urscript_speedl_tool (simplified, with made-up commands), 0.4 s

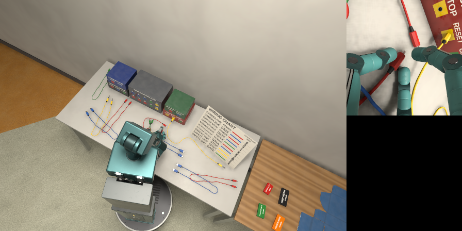R 33 1624 718, 29 56 77, 91 -41 -4, 24, tips 0 -21 152, 18 10 153, -18 10 152. Base. Camera 2449, 7 88 47, 100 -8 0

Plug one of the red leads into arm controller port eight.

speedl(in_tool([-0.011, -0.007, 0.005, 0.00, 0.00, 0.00]), a=5)
rq_move(213)
set_thumb([0.000, 0.000, 0.000])
set_index([0.000, 0.000, 0.000])
set_middle([0.000, 0.000, 0.000])
set_base([0.000, 0.000, 0.000])
